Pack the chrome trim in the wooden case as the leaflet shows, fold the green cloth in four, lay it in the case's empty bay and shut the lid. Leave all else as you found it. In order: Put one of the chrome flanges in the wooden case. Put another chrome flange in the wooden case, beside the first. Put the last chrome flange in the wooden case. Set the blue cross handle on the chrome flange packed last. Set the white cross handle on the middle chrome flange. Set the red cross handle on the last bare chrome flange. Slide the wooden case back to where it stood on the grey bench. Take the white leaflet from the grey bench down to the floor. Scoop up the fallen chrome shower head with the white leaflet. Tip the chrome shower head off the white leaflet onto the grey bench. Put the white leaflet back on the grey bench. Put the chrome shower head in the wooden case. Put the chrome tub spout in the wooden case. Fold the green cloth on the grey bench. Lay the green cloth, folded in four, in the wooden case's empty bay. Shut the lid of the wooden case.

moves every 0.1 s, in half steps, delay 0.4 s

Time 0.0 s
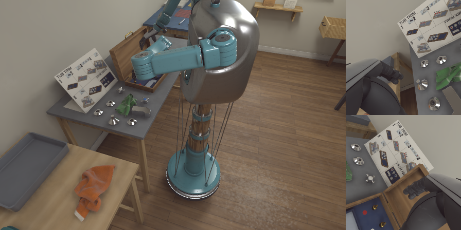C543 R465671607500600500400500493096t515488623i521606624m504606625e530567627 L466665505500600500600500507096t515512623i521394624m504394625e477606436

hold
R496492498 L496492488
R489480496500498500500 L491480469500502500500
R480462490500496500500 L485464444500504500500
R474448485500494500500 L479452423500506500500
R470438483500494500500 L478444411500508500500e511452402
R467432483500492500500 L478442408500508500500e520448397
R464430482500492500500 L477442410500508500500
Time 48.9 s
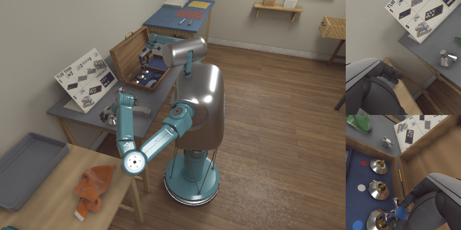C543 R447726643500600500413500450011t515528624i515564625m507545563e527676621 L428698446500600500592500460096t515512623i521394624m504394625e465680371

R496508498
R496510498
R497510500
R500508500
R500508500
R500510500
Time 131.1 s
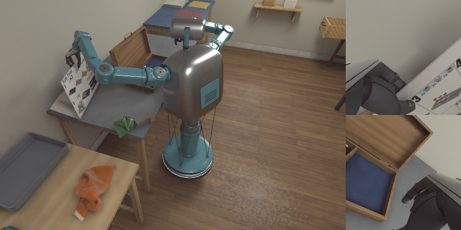C543 R521697673501600499421501561040t515509625i515584625m507544574e611667663 L350678553504600500600496496008t515463624i521442626m504438626e413655496

Lt500496498i500505499m500503499
Lt501489495i500510497m500505498
Lt502481491i499515495m500508497
Lt502480491i499515494m500507497
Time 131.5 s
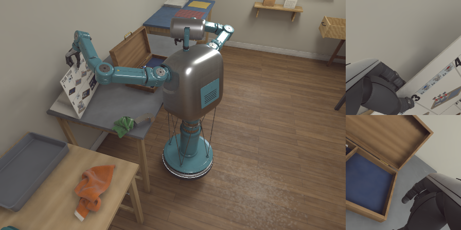C543 R521697673501600499421501561040t515509625i515584625m507544574e611667663 L350678553504600500600496496005t516458624i521438626m504438626e413655496

Lt502481491m500507497
L503490500
L504480499t502481491i499515494
L507466500
L508454501
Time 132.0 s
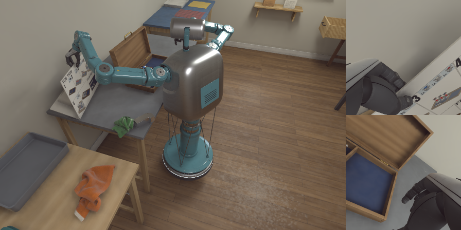C543 R521697673501600499421501561040t515509625i515584625m507544574e611667663 L350678553504600500600496496000t516455623i521443625m504441625e413655496

L510450500
L510450500
L507458500
L506468501
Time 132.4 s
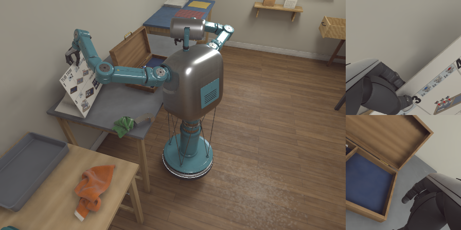C543 R520697673501600499421501561040t515509625i515584625m507544574e611667663 L351673553504600500600496496000t515454622i521442625m504441625e413653498

L504482499
hold
hold
hold
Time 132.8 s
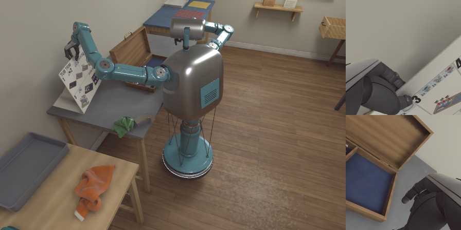C543 R521697673501600499421501561040t515509625i515584625m507544574e611667663 L353664553504600500600496496000t515454622i521442625m504441625e413649500

hold
hold
hold
L510492497
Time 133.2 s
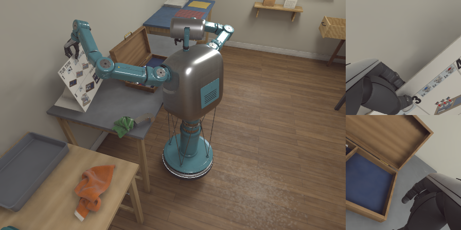C543 R520697673501600499421501561040t515509625i515584625m507544574e611667663 L353663553504600500600496496000t515454622i521442625m504441625e413649500

L520484493500502503500
L532474489501504504500
L541468484500504503500
L544466482500504503500
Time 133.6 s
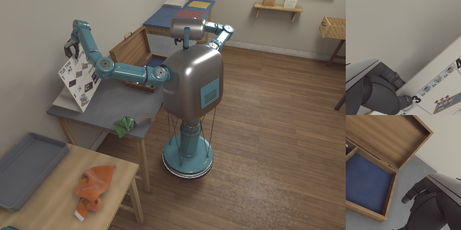C543 R520697673501600499421501561040t515509625i515584625m507544574e611667663 L353663553504600500600496496000t515454622i521442625m504441625e414649500

L544468482500504503500
L536474485501504502500
L527480489500504500500e508492487
L514488495
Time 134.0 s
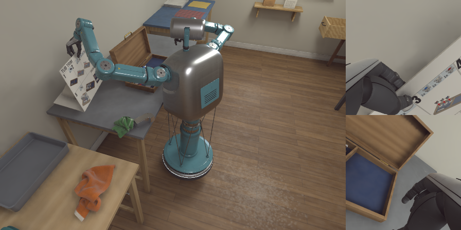C543 R520697673501600499421501561040t515509625i515584625m507544574e611667663 L360657550501600500600499493000t515454622i521443625m504441625e415649495

hold
hold
hold
B498499501
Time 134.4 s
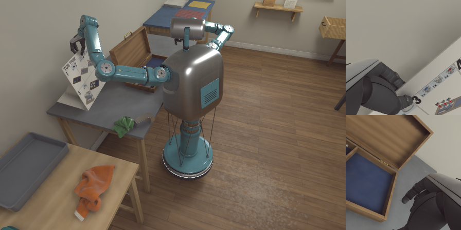C543 R521697673501600499421501561040t515509625i515584625m507544574e611667663 L367653548500600500600500490000t515454622i521443625m504441625e416648492

B493497502
B485495504
B477492507
B470488509
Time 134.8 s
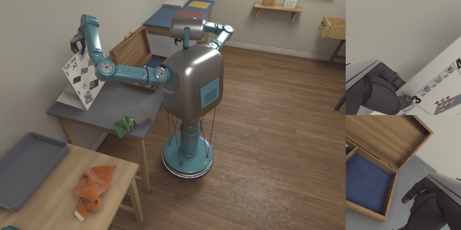C543 R520698673501600499421501561040t515509625i515584625m507544574e611667663 L367653548500600500600500490000t515454622i521443625m504441625e417648492

B463485511
B457483513
B451481515
B447479517
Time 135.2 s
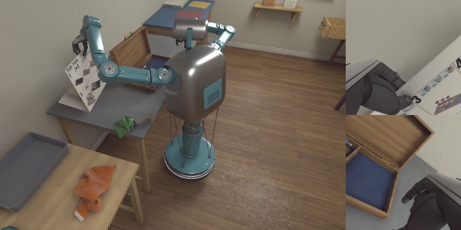C543 R525697669501600499420501559040t515509625i515584625m507544574e617667660 L374653541500600500600500492000t515454622i521443625m504441625e426648485

B443478518
B440476519
B437475519
B436475520
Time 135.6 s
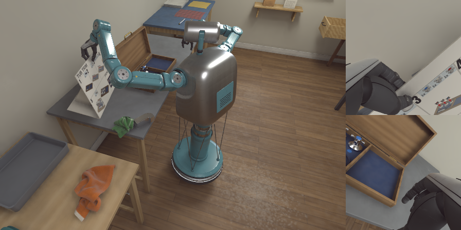C543 R540697659501600499417501556040t515509625i515584625m507544574e632667654 L394653525500600500600500496000t515454622i521443625m504441625e450648470

B436475520
B437475519
B438475519
B441476519
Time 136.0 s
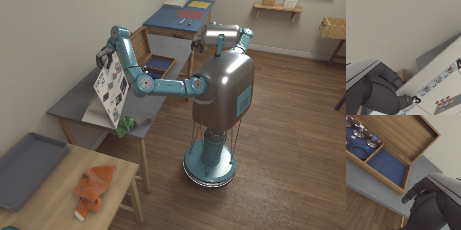C543 R559697646501600500414501551040t515509625i515584625m507544574e653667646 L422653504500600500600500502000t515454622i521443625m504441625e481648452

B444478517
B448480516
B453482514
B459484513
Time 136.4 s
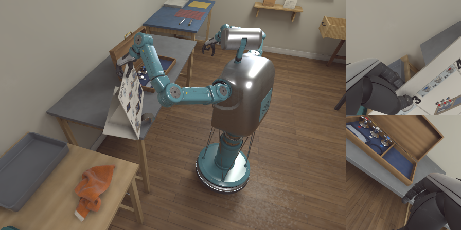C543 R580697634501600500411501546040t515509625i515584625m507544574e673667640 L452653484500600500600500508000t515454622i521443625m504441625e514648436

B466486511
B473489509
B480492506
B487495504
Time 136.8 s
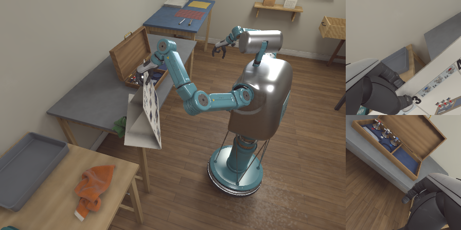C543 R598697626501600500409501541040t515509625i515584625m507544574e689667636 L477652469500600500599500513000t515454622i521442625m504441625e539648425

Lt503482492i499516493m501508497 B494498502
hold
hold
hold
